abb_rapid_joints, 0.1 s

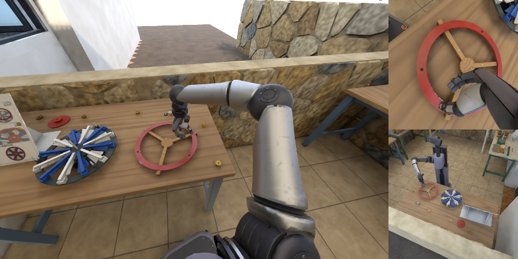R joints 126 35 44 86 -57 -71 -32, 503 -183 90, -24 -53 -81, 33 74 -58, 30, tips 12 18 105, 20 61 105, 5 61 105, -9 34 55. Torso joints 685. Base. Head -26 46. Camera 124 -37 539, 63 -30 -72, -43 -90 0
MoveAbsJ [126.3,35.0,44.5,85.8,-56.8,-71.5,-32.3], vmax, fine, tool0;
g_MoveTo 29.7;
Set_thumb [12.4,18.3,104.8];
Set_index [19.6,60.6,105.4];
Set_middle [5.4,60.7,105.3];
Set_ring [-8.8,34.0,54.9];
Set_torso [684.6];
Set_base [0.0,0.0,0.0];
Set_head [-25.7,45.7];

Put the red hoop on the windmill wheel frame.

MoveAbsJ [123.6,34.1,41.7,85.2,-58.3,-69.0,-30.3], vmax, fine, tool0;
Set_thumb [12.5,18.1,104.8];
Set_index [19.5,60.6,105.3];
Set_middle [5.4,60.3,105.2];
Set_ring [-8.8,34.0,55.0];
Set_base [0.0,0.1,0.0];
Set_head [-25.6,45.7];
